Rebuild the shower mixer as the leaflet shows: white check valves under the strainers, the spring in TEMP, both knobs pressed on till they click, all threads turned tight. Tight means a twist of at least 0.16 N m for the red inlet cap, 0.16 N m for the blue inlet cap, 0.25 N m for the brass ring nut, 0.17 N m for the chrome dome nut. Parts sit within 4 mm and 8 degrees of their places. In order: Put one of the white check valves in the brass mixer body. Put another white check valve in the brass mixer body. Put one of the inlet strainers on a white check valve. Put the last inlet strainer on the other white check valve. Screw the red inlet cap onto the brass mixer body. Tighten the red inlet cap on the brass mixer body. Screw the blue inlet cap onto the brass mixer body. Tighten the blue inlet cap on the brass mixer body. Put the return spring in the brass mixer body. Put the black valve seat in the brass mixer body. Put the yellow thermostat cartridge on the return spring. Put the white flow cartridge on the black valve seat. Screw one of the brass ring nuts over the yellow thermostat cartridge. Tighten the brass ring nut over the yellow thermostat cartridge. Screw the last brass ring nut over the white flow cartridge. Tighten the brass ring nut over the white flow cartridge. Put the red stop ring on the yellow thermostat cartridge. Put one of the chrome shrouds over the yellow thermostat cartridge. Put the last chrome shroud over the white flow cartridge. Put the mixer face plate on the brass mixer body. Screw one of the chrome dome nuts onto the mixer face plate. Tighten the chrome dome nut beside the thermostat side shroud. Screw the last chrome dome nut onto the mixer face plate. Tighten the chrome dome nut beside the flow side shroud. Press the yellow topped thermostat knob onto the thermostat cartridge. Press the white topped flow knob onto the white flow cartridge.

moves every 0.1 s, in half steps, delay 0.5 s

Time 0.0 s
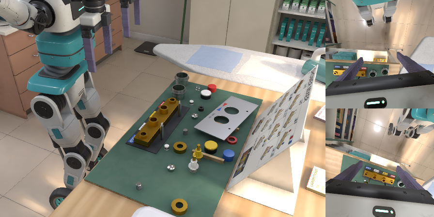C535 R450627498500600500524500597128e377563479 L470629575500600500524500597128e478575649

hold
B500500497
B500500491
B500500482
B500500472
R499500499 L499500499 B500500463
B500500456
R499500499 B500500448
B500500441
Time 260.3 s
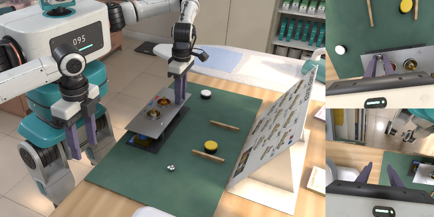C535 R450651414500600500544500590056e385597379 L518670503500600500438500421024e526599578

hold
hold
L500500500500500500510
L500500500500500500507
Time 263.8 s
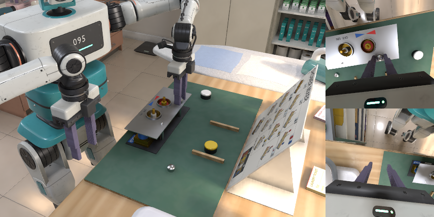C535 R450651414500600500544500590056e385597379 L518670503500600500525500597031e526595578

hold
hold
L500500500500502500469
hold
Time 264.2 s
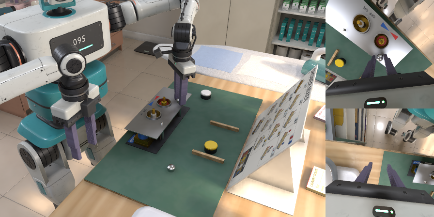C535 R450651414500600500544500590056e385597379 L518670503500600500448500586031e526595578

hold
hold
hold
hold
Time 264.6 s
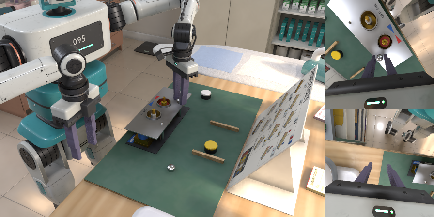C535 R450651414500600500544500590056e385597379 L518670503500600500445500583031e526595578

L500500500500506500500
L500500500500544500500
L500500500499584501500
L500500500499602501500e499500501
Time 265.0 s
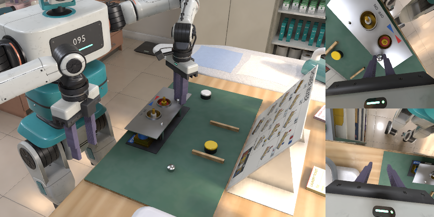C535 R450651414500600500544500590056e385597379 L518670503500600500445500583024e526595578

L500500500500606500500
L500500500500606500500
L500500500500606500500
L500500500500606500500e500498500
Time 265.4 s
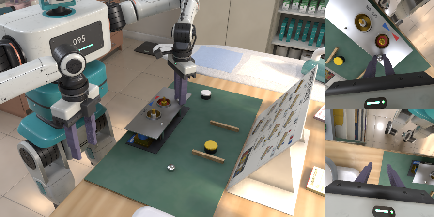C535 R450651414500600500544500590056e385597379 L518670503500600500475500597024e526596578

L500500500500606500500
L500500500500606500500
L500500500499606501500
L500500500499606501500e500502500
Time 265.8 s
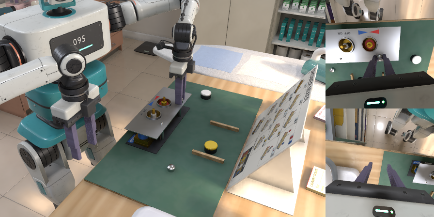C535 R450651414500600500544500590056e385597379 L518670503500600500552500585024e526597578

L500500500500606500500
L500500500500606500500
L500498500500606500500e500502500
L500498500500606500500
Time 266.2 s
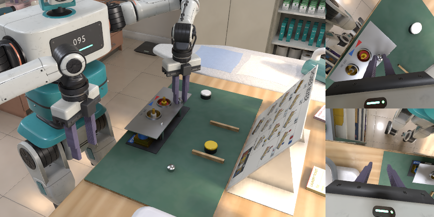C535 R450651414500600500544500590056e385597379 L518670503500600500598500521024e526597578

L500498500500606500500
L500498500500606500500e499496501
L500498500500606500500
L500498500500606500500
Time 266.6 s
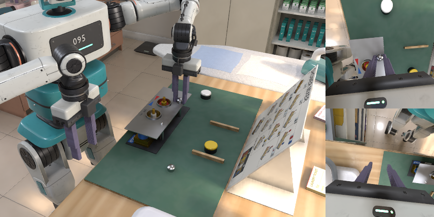C535 R450651414500600500544500590056e385597379 L518670503500600500583500444024e526598578

L500498500500600500500
L500498500500578500500
L500498500500556500500
L500498500500544500500e500496497
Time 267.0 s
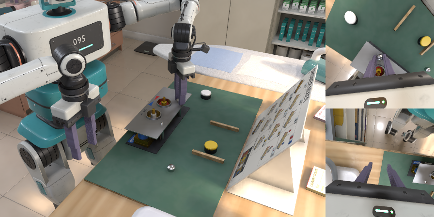C535 R450651414500600500544500590056e385597379 L518671503500600500517500401024e526598578

L500498500500542500500
L500498500500544500500
L500498500500544500500
L500498500500544500500
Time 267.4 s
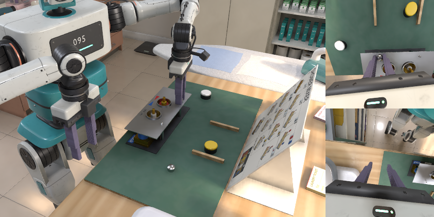C535 R450651414500600500544500590056e385597379 L518670503500600500459500409024e526599578

L500500500500540500500
L500500500500526500500
hold
hold
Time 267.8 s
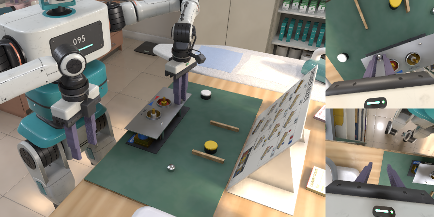C535 R450651414500600500544500590056e385597379 L518670503500600500433500426024e526599578

L500500500500502500510
L500500500500502500508
hold
hold
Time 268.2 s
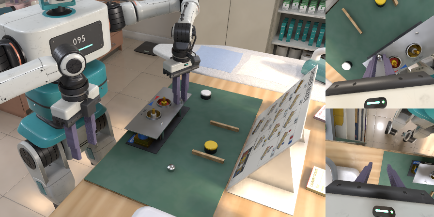C535 R450651414500600500544500590056e385597379 L518670503500600500420500439024e526599578

hold
hold
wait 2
L499480499
L498462493500492500500e500478492
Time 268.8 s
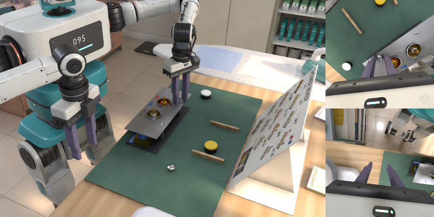C535 R450651414500600500544500590056e385597379 L518670503500600500420500440032e526599578

L495466466500452500500e508472464
L492480440501410501500e516476434
L490494421501392501500e516478413
L488504411500386500500
L488510411499386499500
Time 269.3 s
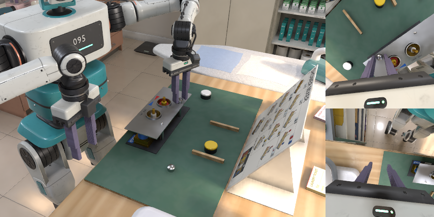C535 R450651414500600500544500590056e385597379 L518666503500600500421500438032e526597578

L488512411499386499500e500488409
L488512411500386500500e495488410
L488512411500388500500e489490413
L489514413499388499500
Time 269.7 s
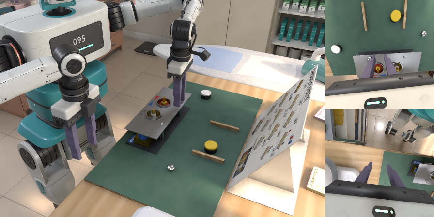C535 R450651414500600500544500590056e385597379 L516664487500600501486501401032e529593560

L489518413499386499500
L488528417499386499500e477506421
L488540420499388499500e474514424
L490544421499388499500e470518425
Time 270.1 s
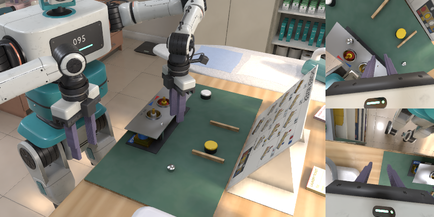C535 R450651414500600500544500590056e385597379 L513667467499600501566501425032e528590539

L491544425499388499500e468522431
L494536438499388499500e470518444
L495526455497394500500e476510460
L497514476497434500500
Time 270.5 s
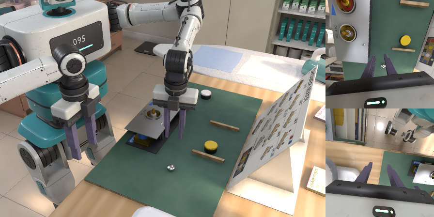C535 R450651414500600500544500590056e385597379 L511673449500600501600500501032e523592521

L500504492499478499500
hold
L501500501
L501500501500500500504
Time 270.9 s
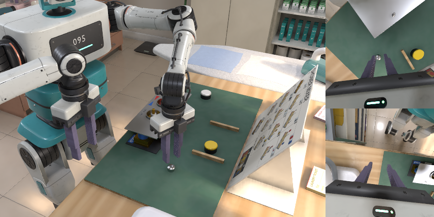C535 R450651414500600500544500590056e385597379 L509681435499600501567500575032e516596507

hold
hold
hold
hold
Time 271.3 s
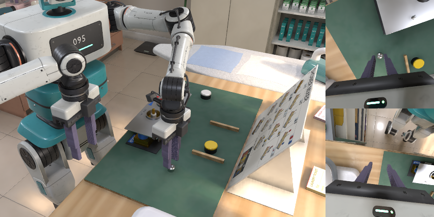C535 R450651414500600500544500590056e385597379 L509681434500600500559500581032e516596507

hold
L500514500
L501526499
L501530499
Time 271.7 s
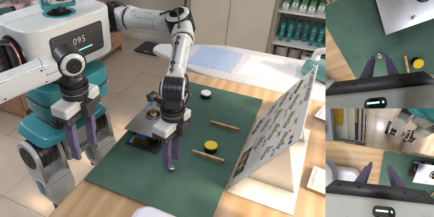C535 R450651414500600500544500590056e385597379 L509681434500600500559500581036e516596506

L501526499
L500516500
hold
L500500500
hold
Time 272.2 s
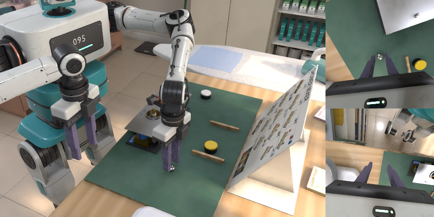C535 R450651414500600500544500590056e385597379 L509686434500600500559500581036e516599506

L500500500500500500464
hold
hold
hold
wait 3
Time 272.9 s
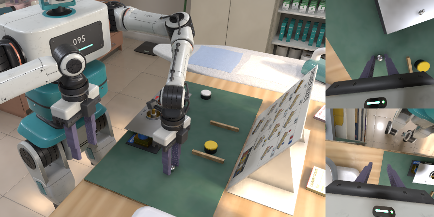C535 R450651414500600500544500590056e385597379 L509688434500600500559500581036e516600506

hold
L498476509500468500500
L495450520500436500500
L492432539499426501500e517442542
L488426559500426500500e517430556
L484430572500426500500e518434567
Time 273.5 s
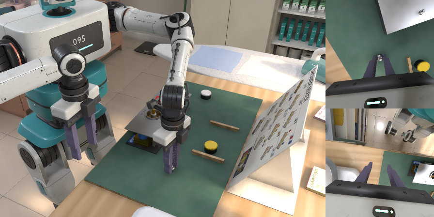C535 R450651414500600500544500590056e385597379 L509688434500600500559500581024e516600506

L483440579501426501500e515442570
L482460589503426503500e513450573
L480480595503426503500e512460577
L482494586501426501500e507470568
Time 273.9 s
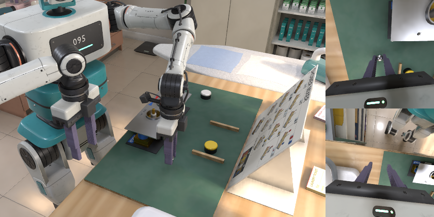C535 R450651414500600500544500590056e385597379 L508677440500600499517501598024e519588514

L487502566501430501500e503478551
L492504536501456501500
hold
hold
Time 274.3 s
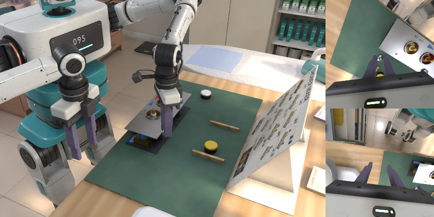C535 R450651414500600500544500590056e385597379 L504665458501600499462501593024e522577531

L500500500
L499502501
L499508501
L500514500
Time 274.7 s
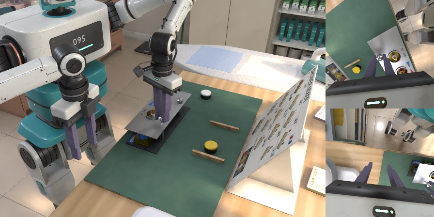C535 R450651414500600500544500590056e385597379 L501665469500600499429501570024e522574538

L500518500
L500518500
L500512500
hold
